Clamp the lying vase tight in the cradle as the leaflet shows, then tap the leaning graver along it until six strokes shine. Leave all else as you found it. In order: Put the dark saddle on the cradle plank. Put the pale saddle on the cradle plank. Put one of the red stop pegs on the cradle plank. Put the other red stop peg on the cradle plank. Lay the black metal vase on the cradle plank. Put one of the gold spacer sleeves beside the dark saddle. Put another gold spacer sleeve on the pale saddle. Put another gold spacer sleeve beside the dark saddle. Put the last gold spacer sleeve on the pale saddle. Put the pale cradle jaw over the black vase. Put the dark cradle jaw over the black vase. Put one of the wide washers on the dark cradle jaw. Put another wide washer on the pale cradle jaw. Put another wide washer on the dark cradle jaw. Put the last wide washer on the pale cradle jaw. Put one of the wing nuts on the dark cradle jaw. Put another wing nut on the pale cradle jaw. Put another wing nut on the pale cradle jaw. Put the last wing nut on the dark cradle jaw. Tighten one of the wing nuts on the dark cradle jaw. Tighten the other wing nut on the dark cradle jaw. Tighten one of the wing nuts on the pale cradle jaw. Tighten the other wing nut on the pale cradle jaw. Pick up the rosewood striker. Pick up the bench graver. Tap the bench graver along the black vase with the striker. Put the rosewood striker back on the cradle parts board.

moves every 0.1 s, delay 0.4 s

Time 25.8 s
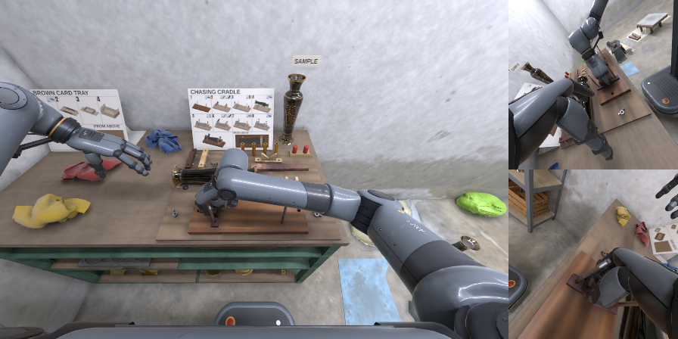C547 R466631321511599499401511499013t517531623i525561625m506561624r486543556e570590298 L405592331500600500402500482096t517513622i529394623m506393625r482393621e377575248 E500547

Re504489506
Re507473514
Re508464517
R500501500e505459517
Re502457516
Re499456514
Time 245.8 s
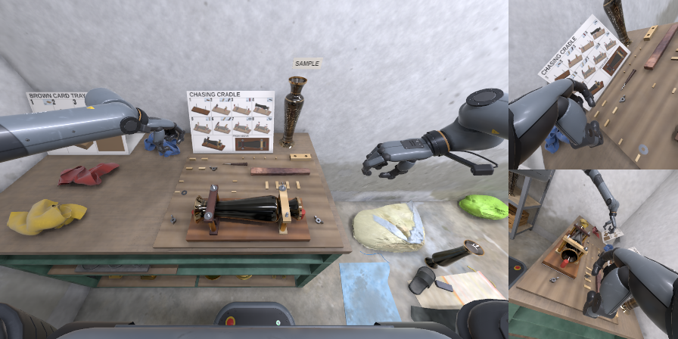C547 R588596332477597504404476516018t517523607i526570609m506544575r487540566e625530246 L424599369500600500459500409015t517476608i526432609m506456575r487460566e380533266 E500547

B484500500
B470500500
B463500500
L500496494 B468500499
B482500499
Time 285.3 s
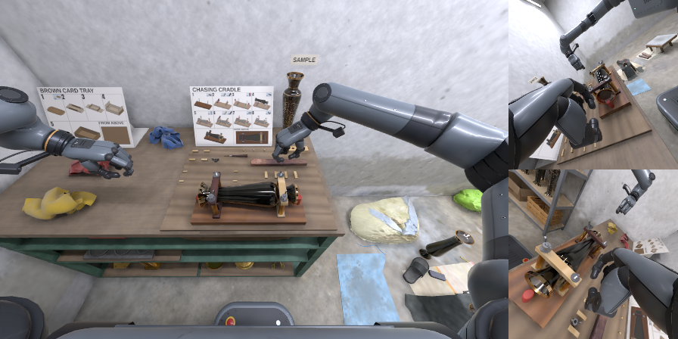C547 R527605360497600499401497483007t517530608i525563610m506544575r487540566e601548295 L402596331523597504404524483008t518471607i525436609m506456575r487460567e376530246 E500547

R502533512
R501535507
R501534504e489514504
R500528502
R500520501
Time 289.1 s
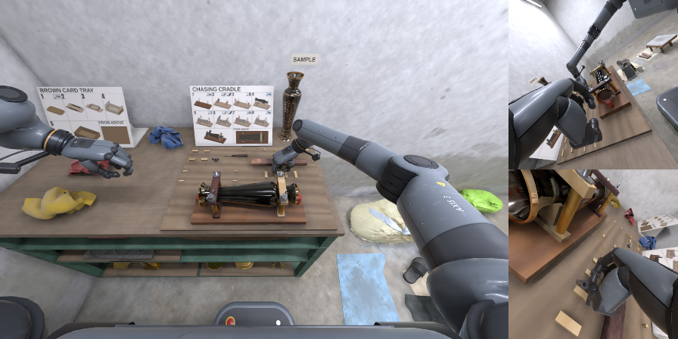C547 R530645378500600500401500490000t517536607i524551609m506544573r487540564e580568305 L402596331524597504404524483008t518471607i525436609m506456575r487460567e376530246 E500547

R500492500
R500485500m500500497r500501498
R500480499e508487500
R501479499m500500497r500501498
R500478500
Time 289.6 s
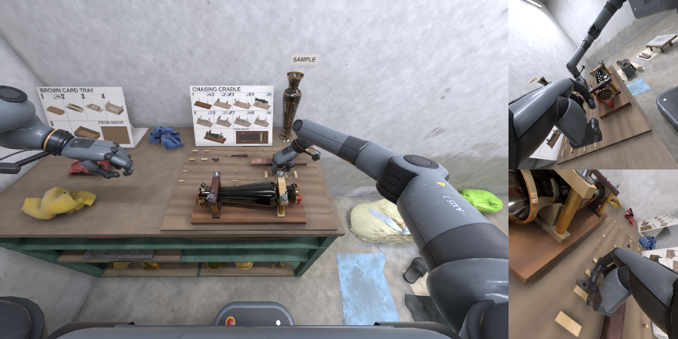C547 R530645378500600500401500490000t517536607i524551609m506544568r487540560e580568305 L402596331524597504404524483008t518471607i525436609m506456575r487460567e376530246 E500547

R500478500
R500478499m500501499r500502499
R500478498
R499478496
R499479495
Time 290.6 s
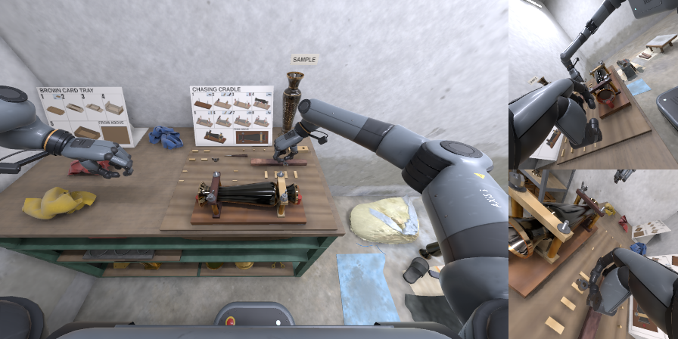C547 R529624377500600500401500490000t517536607i524551609m506545563r486543556e588558303 L402596331524597504404524483008t518471607i525436609m506456575r487460567e376530246 E500547

R496472477500525500500
R495473473500526501500e527469474
R494475471500526501500
R494482474499524501500
R495490479499522501500
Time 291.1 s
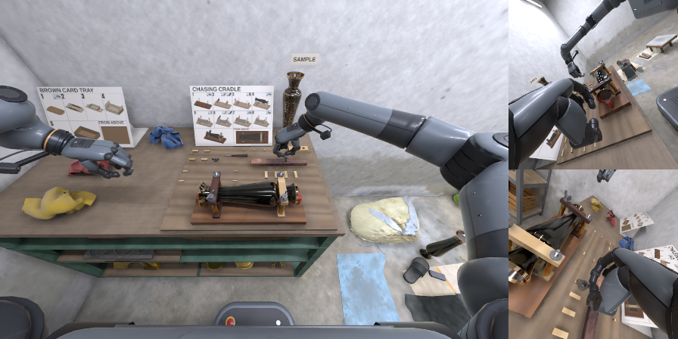C547 R528611370500600500401500512000t517536607i524551609m506545563r486543556e599549297 L402596331524597504404524483008t518471607i525436609m506456575r487460567e376530246 E500547

R496502486500514501500
R497512492
R499514496
R500509499
hold
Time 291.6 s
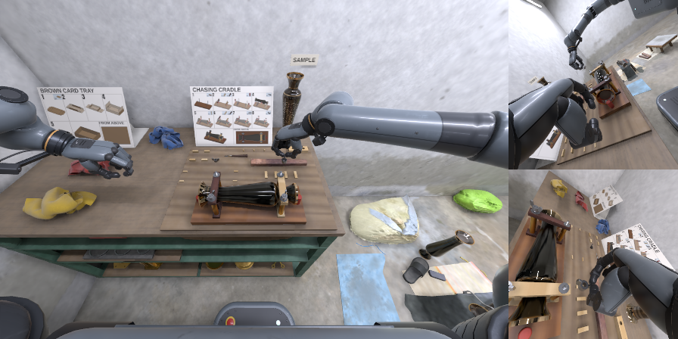C547 R526601358500600500416500554000t517536607i524551609m506545563r486543556e610536285 L402596331524597504404524483008t518471607i525436609m506456575r487460567e376530246 E500547

hold
R500500500
hold
hold
hold
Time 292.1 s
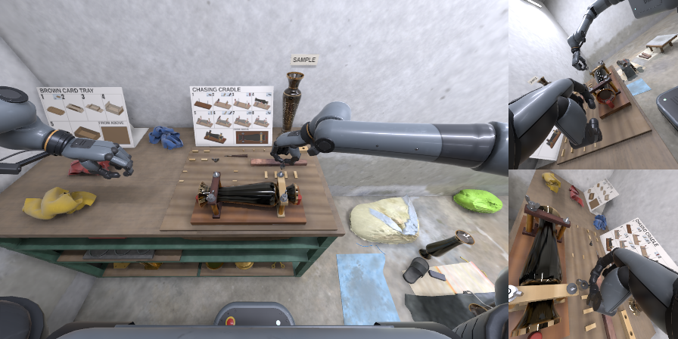C547 R525605355499600500418499558000t517536607i524551609m506545563r486543556e611538283 L402596331524597504404524483008t518471607i525436609m506456575r487460567e376530246 E500547

R500500499
R499502497500500502500
R499503496500500504500
R499504495501500504500
R499503496501500504500
R500503498
R500504499
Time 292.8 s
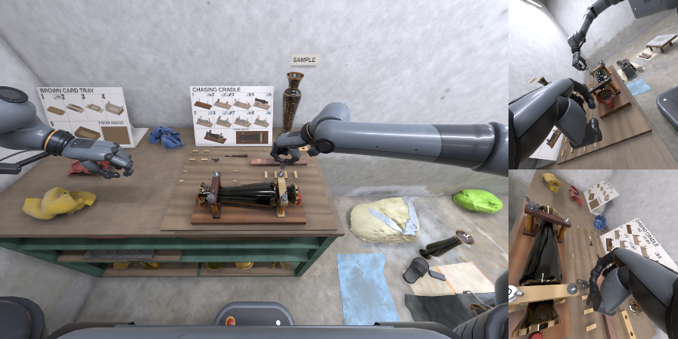C547 R525606355498600500418498558000t517536607i524551609m506545563r486543556e612538283 L402596331524597504404524483008t518471607i525436609m506456575r487460567e376530246 E500547

R500505500
R500505500
R500505500
R500506500
R500505500
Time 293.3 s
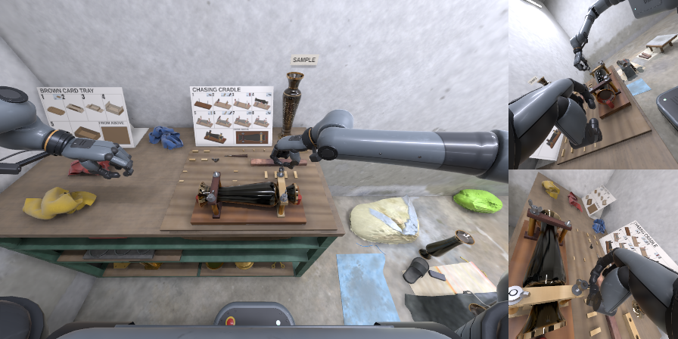C547 R524608353493600501419494558000t517536607i524551609m506545563r486543556e613539282 L402596331524597504404524483008t518471607i525436609m506456575r487460567e376530246 E500547

R500505500
hold
hold
R500500500
hold
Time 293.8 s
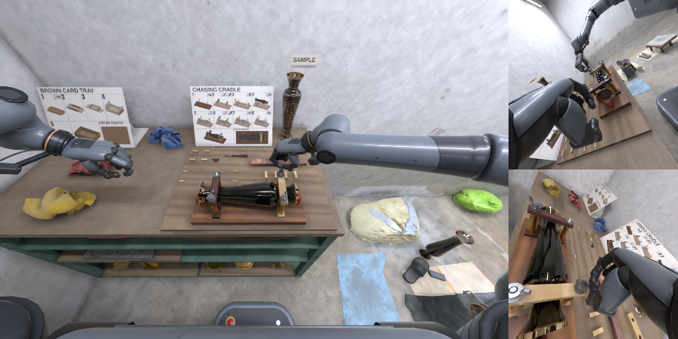C547 R524611353493600501419494558000t517536607i524551609m506545563r486543556e613541282 L402596331524597504404524483008t518471607i525436609m506456575r487460567e376530246 E500547

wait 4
Rt501503499i500497499 Lt500499500i500501500
R500499500t500501500i500499500 L500499500t500497499i500503499m500500499r500500499
R500498500t500499500i500501500 L500498500t500499500i500501500m500499500r500500499
Rt500498500i500502500 L500498500t500497499i500502499m500500499
R500498500t500497499i500503499 Lt500501501i500499501m500500501r500500501
R501497500t500497500i500503500 L500498500
R500492500t500492500i501510500m500499504r500499503 L501492501
R501486499t500494501m500500506r500499505 L503488504500499500500
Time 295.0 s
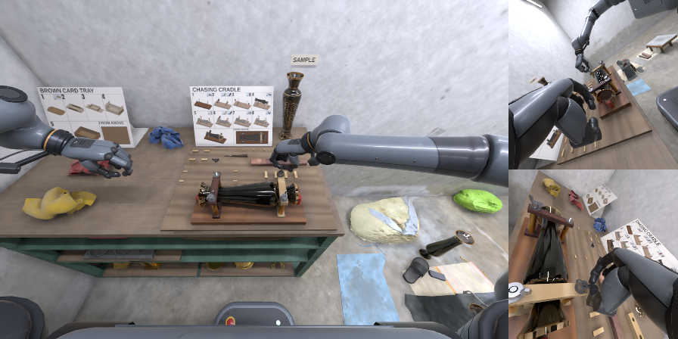C547 R524611353493600501419494558000t517535607i524552609m506545563r486543556e613541282 L402596331524597504404524483006t518470607i525438608m506456574r487460566e376530246 E500547

R504475498t501498500i501507500m500500506r500499505 L509494513499492501500
R510468496500499500500t500501500m500500506r500499505 L516504523497483502500
R525474491501495502500m500500505r500499505 L521516531496478502500
R539486487502492503500m500499504r500499504 L523524535497477502500
R547495485502490503500m500499503r500499503 L525528537497476503500
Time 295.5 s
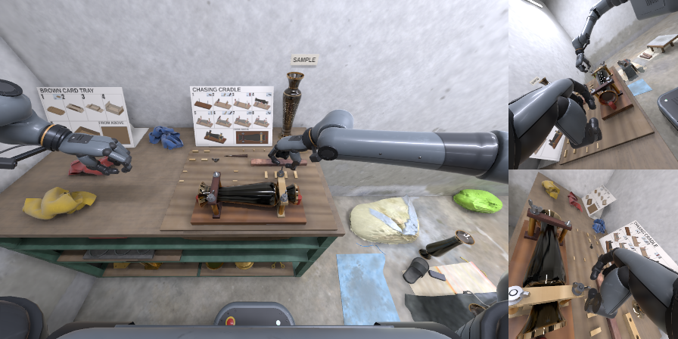C547 R525607353493600501419494558009t517528607i525562609m506545568r487542560e613540282 L403592332523597504405524481007t518470608i525437609m506456575r487460567e376530245 E500547

R550499484501490503500 L525529538496475503500
R550500483501490503500m500500501 L524529538497474503500
R548499483501490503500 L523528538497475503500
R546499485501490503500 L522526536498476503500
R544500486501491503500 L521525534498477503500e511504531
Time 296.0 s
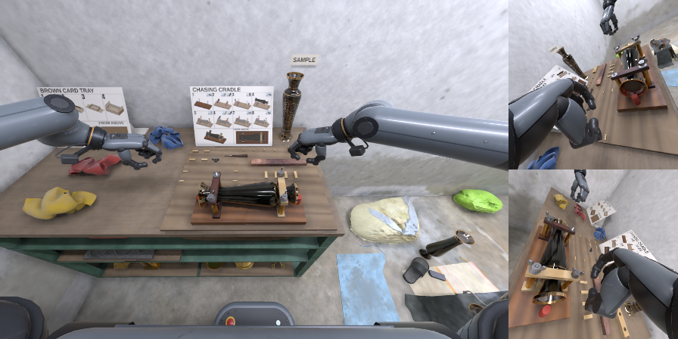C547 R542597347489599503413488548008t517529607i525563609m506544574r487541566e620534268 L414603350517598506419517444007t518470608i525437609m506456575r487460567e376533252 E500547

R543500486501491503500 L521524534499478503500e513508533
R543500486501491503500 L522523534499478503500e512520530
R541500487501492503500 L522525534498478503500e514532531
R536500488501493502500 L522527537498476503500e520535535
R529501491500494502500e500499496 L522528538498475502500
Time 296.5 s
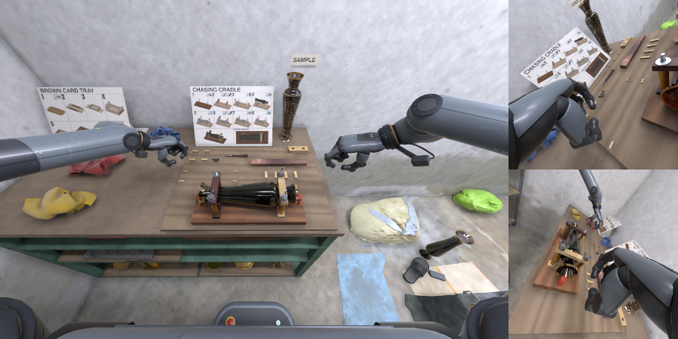C547 R566596339482598505407482532008t517529607i525563609m506544575r487540566e624532252 L425617370510599505450509414007t518470608i525437609m506456575r487460567e380538267 E500547

R522501494500496501500 L523528538498475503500
R515500496500497501500 L522525536498477503500
R509501496 L518523529498481502500
R504500498500499500500 L513517521499486502500
R502500499 L509512514500490502500
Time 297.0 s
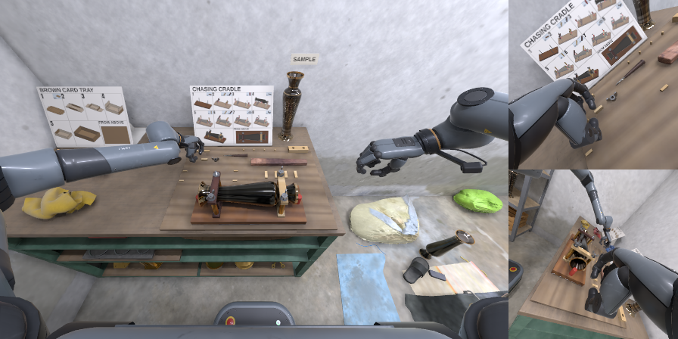C547 R584595333477597505405476519008t517529607i525563609m506544575r487540566e624530246 L437630388504600503488503401007t518470608i525437609m506456575r487460567e390552285 E500547

L506508510500493501500
L504505507500495501500
L503503504
hold
L500500500500500500500
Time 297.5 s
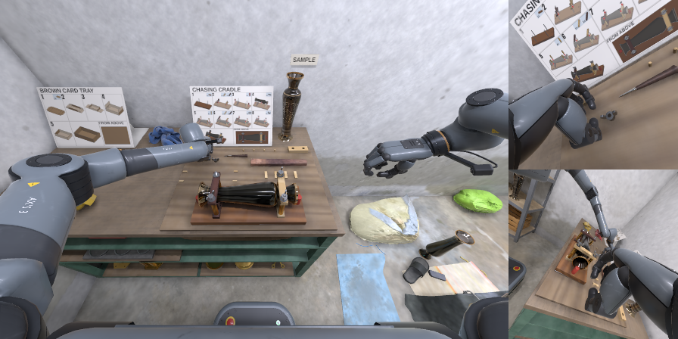C547 R588596332476597504404476517008t517529607i525563609m506544575r487540566e624530246 L444639401501600500516500401007t518470608i525437609m506456575r487460567e407563299 E500547

hold
L500500500
hold
hold
hold
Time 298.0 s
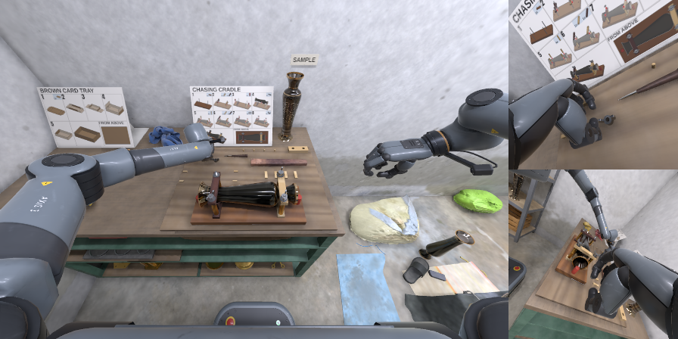C547 R588596332476597504404476517008t517529607i525563609m506544575r487540566e624530246 L445640402500600500519500402007t518470608i525437609m506456575r487460567e410564301 E500547

L500506498
L499511497
L499513497500499500500
L499511498
L499509498
L499506498
hold
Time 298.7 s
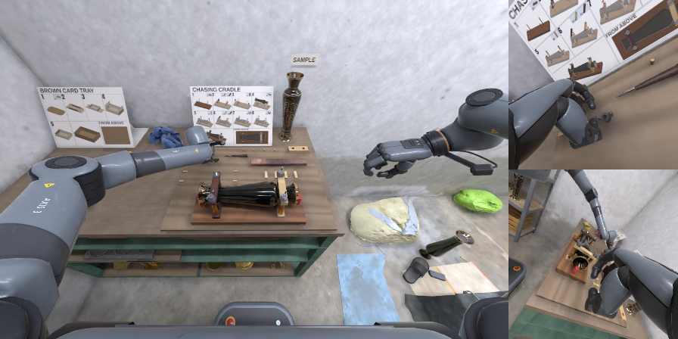C547 R588596332476597504404476517008t517529607i525563609m506544575r487540566e624530246 L445643402500600500519500402007t518470608i525437609m506456575r487460567e411566300 E500547

hold
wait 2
Lt500497500i500503500
Lt500495500i500505500
Li500505500
Li500505500
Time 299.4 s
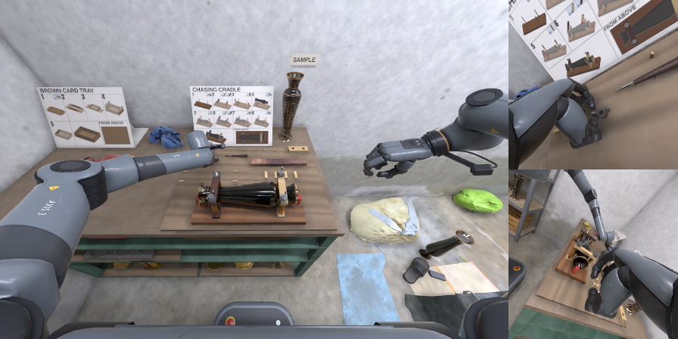C547 R588596332476597504404476517008t517529607i525563609m506544575r487540566e624530246 L445647401500600500520500402007t518470608i525437609m506456575r487460567e411568300 E500547

Lt500498500i500505500
Lt500498500i500505500
Lt500497500i500505500
Lt500496500
Lt500500499i500501499
Lt500498498i500503497m500500499r500500499
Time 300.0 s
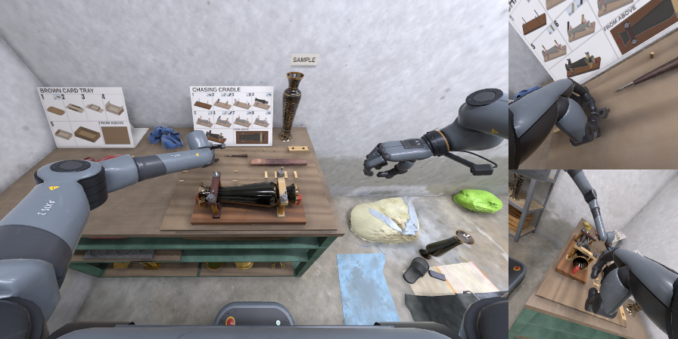C547 R588596332476597504404476517008t517529607i525563609m506544575r487540566e624530246 L445647401500600500520500402000t518465608i525444609m506456575r487460567e411568300 E500547

Lt501496497i500505496m500500497r500500497
Lt501494497
Li500505497m500500497r500500497
L500499500m500500497r500500497
L500492500m500500497r500500497
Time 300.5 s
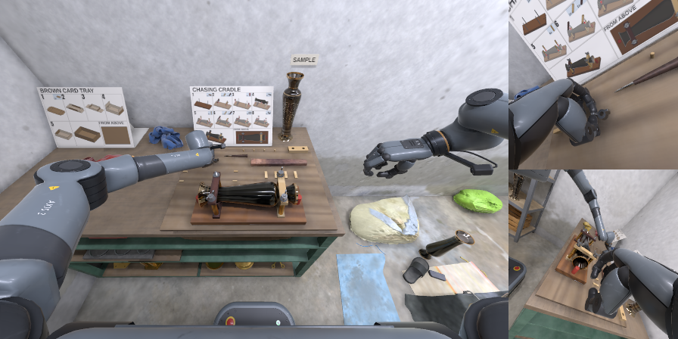C547 R588596332476597504404476517008t517529607i525563609m506544575r487540566e624530246 L445647401500600500520500402000t517464607i524448609m506456575r487460567e411568300 E500547

L500485499m500500497r500500497
L500480498
L501479497m500500497r500500497
L502478496
L503479494500501500500e492486498
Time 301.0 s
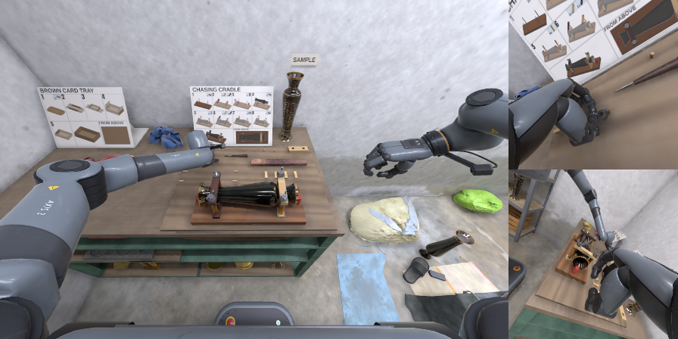C547 R588596332476597504404476517008t517529607i525563609m506544575r487540566e624530246 L445646401500600500520500402000t517463607i524448608m506456570r487460562e411567300 E500547

L504481493500507500500m500500497r500499498
L505483491500513500500
L506483488500519500500
L508481484500524500500m500499499r500498499
L510482481500526499500
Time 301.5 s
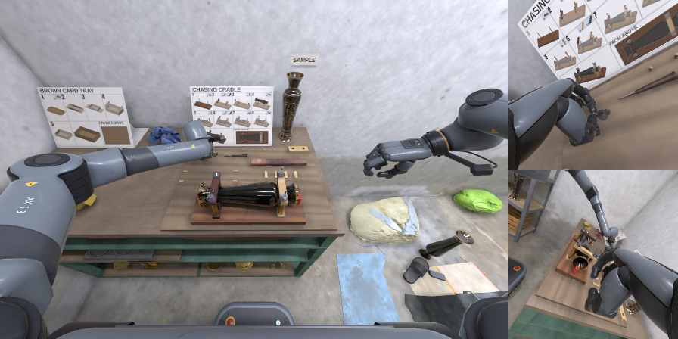C547 R588596332476597504404476517008t517529607i525563609m506544575r487540566e624530246 L446635399500600500519500402000t517463607i524448608m506456566r487460558e406562299 E500547

L511483479500526499500e486481490
L511484478499527500500
L512484477499527500500
L512484477500527499500
L512484477500527499500
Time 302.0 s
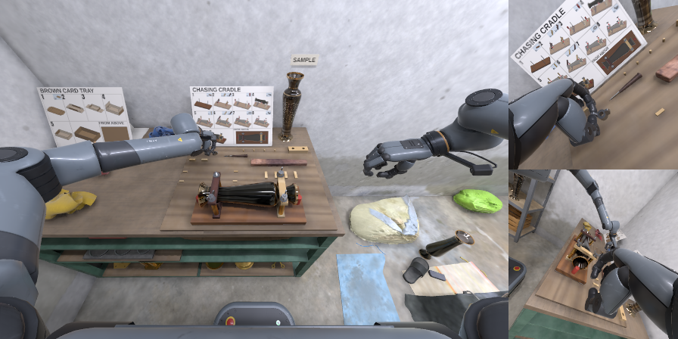C547 R588596332476597504404476517008t517529607i525563609m506544575r487540566e625530246 L450626392500600501484501401000t517463607i524448608m506455564r486457556e398555294 E500547

L512484477499528500500
L512484477499528500500
L512484477499527499500e498494497
L512484477499527499500
L512484477500527500500
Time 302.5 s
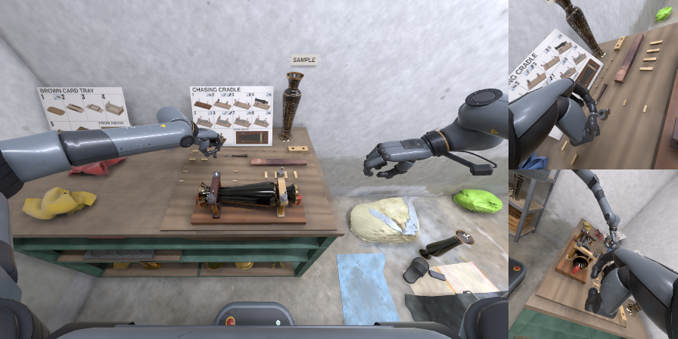C547 R588596332476597504404476517008t517529607i525563609m506544575r487540566e624530246 L456617380500600501439501421000t517463607i524448608m506455564r486457556e393546289 E500547

L512484477499527500500
L511485477499527500500
L511486478499527500500
L509491482499526500500e508501508
L507497486499522500500
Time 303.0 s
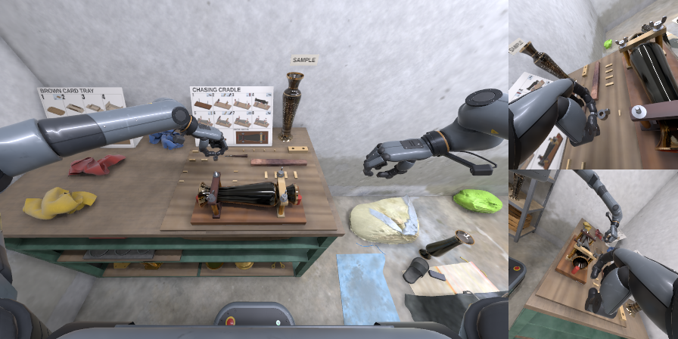C547 R588596332476597504404476517008t517529607i525563609m506544575r487540566e624530246 L462609369500600501409500459000t517463607i524448608m506455564r486457556e392544287 E500547

L506507490499513500500
L504514493
L501513496
L500509498
hold
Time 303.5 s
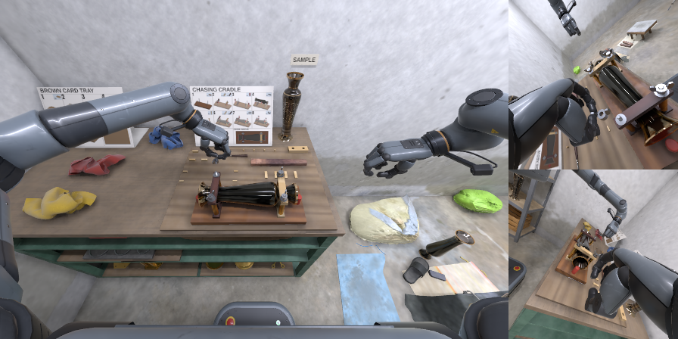C547 R588596332476597504404476517008t517529607i525563609m506544575r487540566e624530246 L467603359500600501400500501000t517463607i524448608m506455564r486457556e394545290 E500547

hold
hold
hold
L500500500
hold
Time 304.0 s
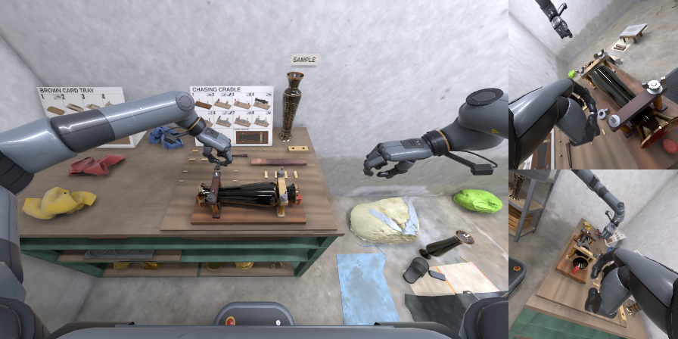C547 R588596332476597504404476517008t517529607i525563609m506544575r487540566e625530246 L469609356500600500400500508000t517463607i524448608m506455564r486457556e395547291 E500547

hold
L499500499500500499500
L497501498499501497500
L495501497498500497500
L495502497498500497500
L496502496498500497500
L497502497
L499501499500500499500
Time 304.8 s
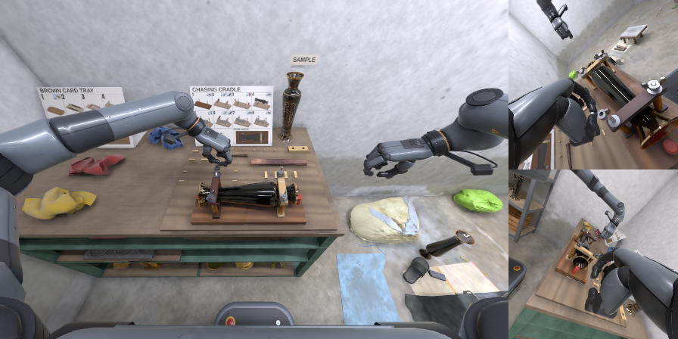C547 R588596332476597504404476517008t517529607i525563609m506544575r487540566e624530246 L468609356502600499400502508000t517463607i524448608m506455564r486457556e394548290 E500547

L500503500
L500505500
L500506500
L500505500
L500505500
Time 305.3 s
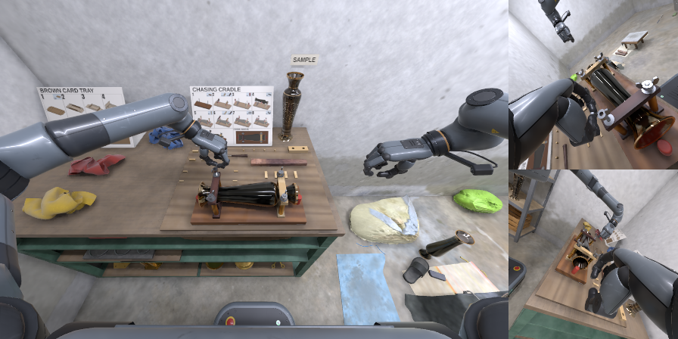C547 R588596332476597504404476517008t517529607i525563609m506544575r487540566e624530246 L467610355506600497401506508000t517463607i524448608m506455564r486457556e393549289 E500547

L500505500
hold
hold
hold
Rt500499501i500502501
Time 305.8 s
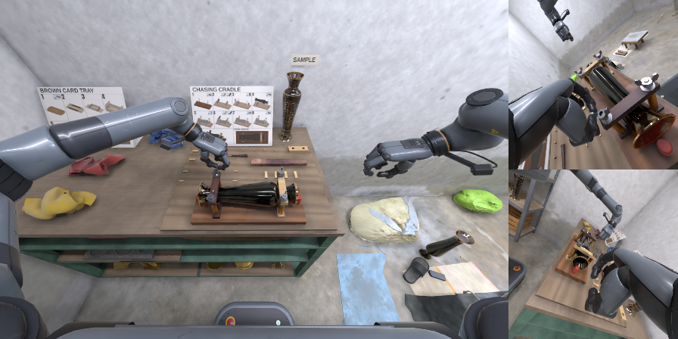C547 R588596332476597504404476517008t517529607i525563609m506544575r487540566e624530246 L467612355506600497401506508000t517463607i524448608m506455564r486457556e393550289 E500547

Rt500495506i501509509
Rt500482515i502524516
Rt500470515i502532514
Rt500466508i502528506
Rt501475501i502518499
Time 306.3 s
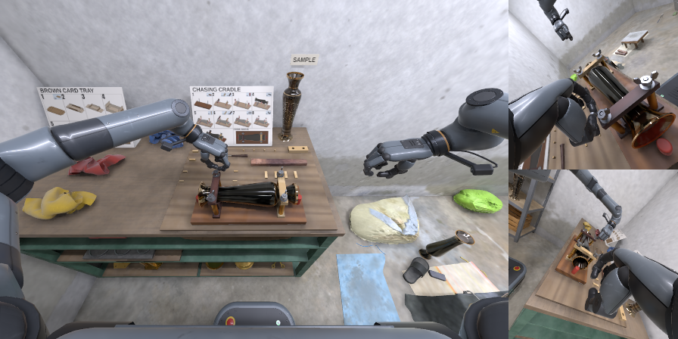C547 R588596332476597504404476517008t517529607i525564609m506544575r487540566e624530246 L467613355506600497401506508000t517463607i524448608m506455564r486457556e393551289 E500547

hold
Rt500495499
hold
Rt500505501i500495501 Lt501497499i500503499
R500499500t500511502i499489501 Lt500499500i500501500
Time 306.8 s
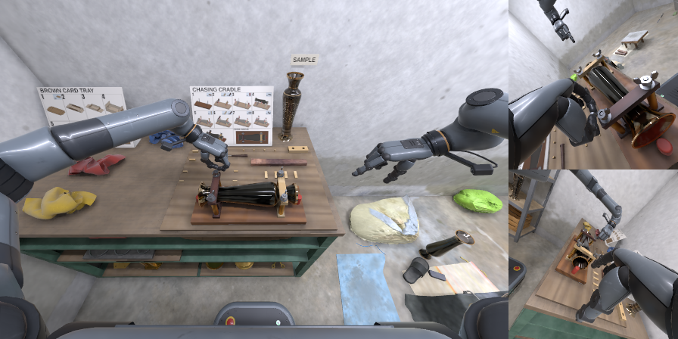C547 R588596332476597504404476517064t517492623i529602625m506544575r487540566e624530246 L467613355506600497401506508000t517463607i524448608m506455564r486457556e393551289 E500547

Rt500514502i499489501 L500499500t500501500i500499500
R500498500t500511501i499489500 L500498500t500502500i500498500
Ri499489500 Lt500503500i500497500
Ri499490500 L500499500t500503500i500497500
R499496500t499503498i499489500 L500496500t500508501i501491500m500501504r500501503
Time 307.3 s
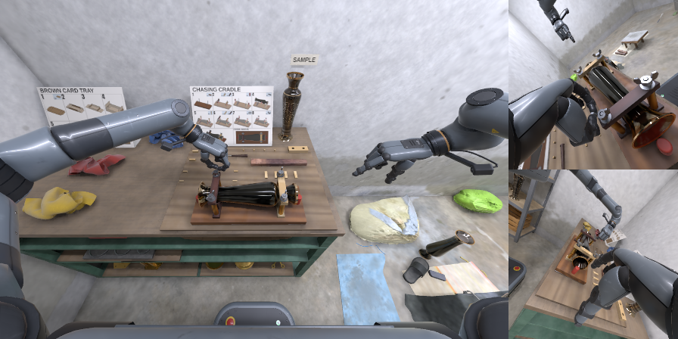C547 R588596332476597504404476517060t517494623i528596625m506544575r487540566e624530246 L467613355506600497401506508000t517464607i524448609m506455564r486457556e393551289 E500547

R497489500t499507499i499489500 L500490500t500505500m500501507r500501505e500493501
R489485502500498499500t500509500i499489500 L498481499t500503500m500502507r500501505e498490497
R473487505500493498500t500510500i499494500 L494470497i500497500m500500506r500501505e495487494
R458491508501490498500t500509500i500497500 L483469493500499499500m500500505r500501505e489485487
R451497510501489497500t500509500 L467479489500496497500r500501504
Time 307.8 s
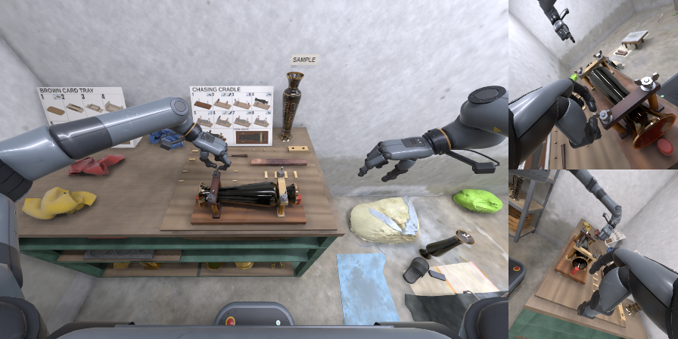C547 R587594332476597504404476517041t517505624i527580625m506544575r487540566e624530246 L467612355506600497401506508005t517470608i525441609m506456566r487458558e393550289 E500547

R447503510501488497500t500498500i500497500 L456490485500495496500r500501503
R446503511501488497500t500502499i499494498m500500498r500500499 L451495483500494496500
R447504511501489497500t500503500i500500499m500501500r500500501 L451497482500494496500
R448504510501489497500t500505500i500502500m500500501e487507538 L451498483500495496500
R448504510502489498500m500500501r500500501e483506539 L452498483500495496500
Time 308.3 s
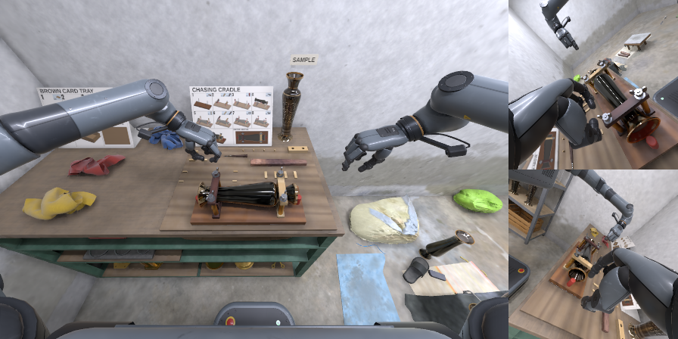C547 R569590336480598502402480502023t517518624i526572625m506544575r487540566e624531253 L457599351508600498400509504008t517471607i525436609m506456574r487459565e388544282 E500547

R448503511502489498500e480507539 L451497484500494496500
R448504510501488497500e476509540 L451498483500494496500
R448504510501488497500e471509541 L451498483500495496500
R448505510501489497500e466507540 L456498485500495496500
R448504511502489497500e462506538 L462498487500496497500
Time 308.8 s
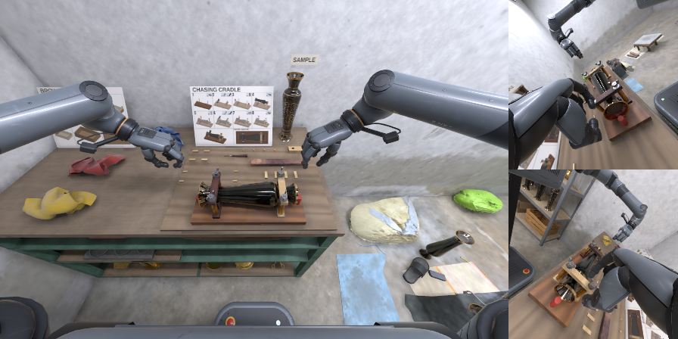C547 R541592341484599500403485481020t517521624i526571625m506544575r487540567e618536273 L431597341516599501401516494008t517471607i525436609m506456575r487460566e378538262 E500547

R448504510502489498500e458506536 L470499490500497498500
R448504510501489498500e454505532 L479499493500498498500
R448504510501488497500e449505529 L487499495500498499500
R448504511502488497500e446505524 L491500497
R447504510502489498500e441504521 L495500498
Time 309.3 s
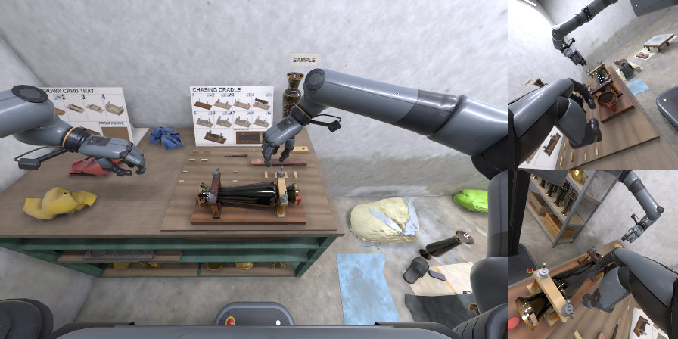C547 R513595347491600498409491460020t517521624i526571625m506544575r487540567e601541295 L408597333522597503404523485008t517471607i525436609m506456575r487460566e376533248 E500547

R447503510502489498500e437503515 L498500499500500499500
R450503510502489497500e433504509
R452504510502489497500e427503502
R461508507501491498500
R474512504501495499500
